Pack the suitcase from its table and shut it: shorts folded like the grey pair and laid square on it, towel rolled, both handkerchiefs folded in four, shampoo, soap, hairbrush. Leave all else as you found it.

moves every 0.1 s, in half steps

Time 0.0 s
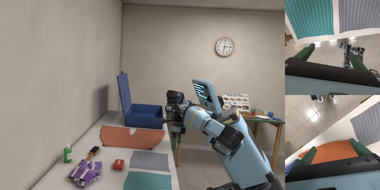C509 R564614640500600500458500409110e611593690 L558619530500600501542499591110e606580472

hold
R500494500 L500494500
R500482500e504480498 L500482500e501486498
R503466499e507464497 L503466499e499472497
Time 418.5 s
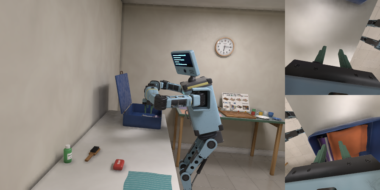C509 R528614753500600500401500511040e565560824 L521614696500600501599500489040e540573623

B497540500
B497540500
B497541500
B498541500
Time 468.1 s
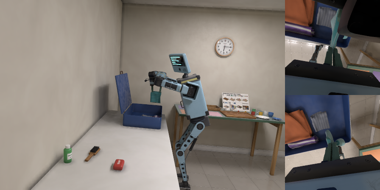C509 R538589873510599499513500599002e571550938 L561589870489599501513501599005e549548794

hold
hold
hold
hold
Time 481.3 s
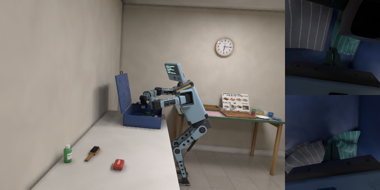C509 R517661877513596524511474596002e558593922 L540661875493596527512474596005e546611782

R498502499
hold
hold
hold
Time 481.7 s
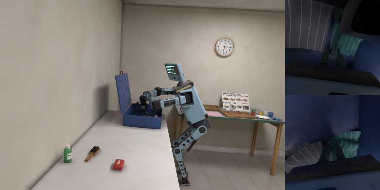C509 R517661877513596524511474596020e558593922 L540662875493596527512474596020e546611782

R500498500 L498498499
hold
R500496500 L501496498
hold
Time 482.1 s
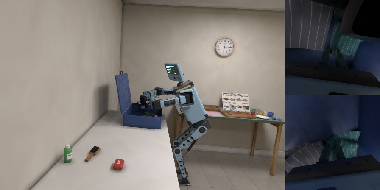C509 R517661877513596524511474596020e558593922 L540662874493596527512474596020e546611782

R501496498 L498496499
R499492497 L499492497e498488496
R499484494 L499486494
R498478492 L500478493
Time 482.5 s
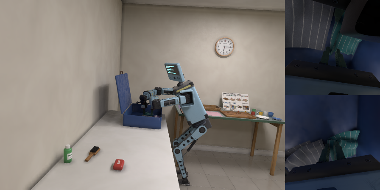C509 R517659877513596524511474596020e558592922 L540660874493596527512474596020e545609781

R498476492 L500476493
R500478493 L499476494
R499478494 L499476494
R499476494 L499476494
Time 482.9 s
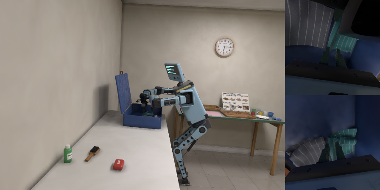C509 R517654875513596524511474596020e558589921 L540654872493596527512474596020e545606780

R499474494 L499476494
R501474496 L499474497
R499476497 L499476497
R498486499 L501486498
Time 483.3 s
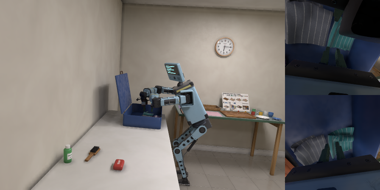C509 R517648874513596524511474596020e558586920 L540649871493596527512474596020e545603779

hold
hold
hold
hold
R502498504500500500480 L500486493
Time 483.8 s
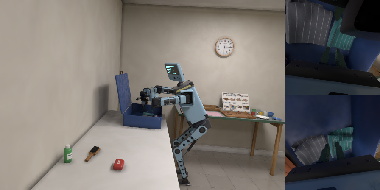C509 R517648874513596524511474596020e558586920 L540648871493596527512474596020e545603779

R503496509503500499500 L504470483497500501500
R502492516506500502500 L509452472494500501500
R504492519506498502500 L512442465492500502500e501456484
R505492521506498502500 L511440459490500501500
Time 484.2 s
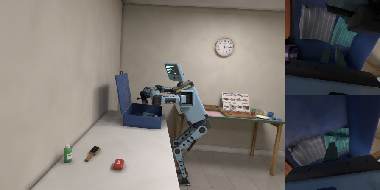C509 R518646878512595528511471595000e558585922 L541637864492597522513479597020e545597776

R507496522508500503500 L512442457493500500500
R508498520508500503500 L512448453492500502500
R511498519506498502500 L513450448491500506500
R518500519505498503500 L515452445489498509500
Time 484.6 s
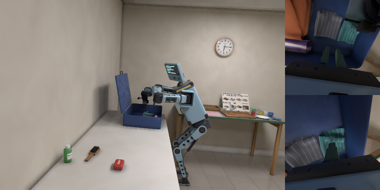C509 R520646882510594533511466593000e558583926 L544626854488598516513485598020e547589770

R527504518507498504500 L517452442488498511500
R533504515507498504500 L517454439489500512500
R536504515508498503500e504484522 L513458437489500512500
R535508516506500502500 L511464437488498511500
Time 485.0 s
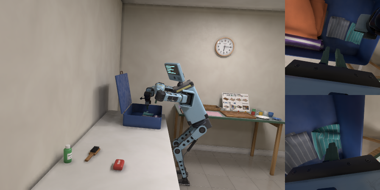C509 R527647886506592538511461592000e559581931 L547616840479597508513495599020e551582761

R534512513506500502500 L508468438489498509500
R532526514506498502500 L501472441494500513500e534478453
R527536511 L496478445497500515500
R519542508503500499500 L496486456498500513500
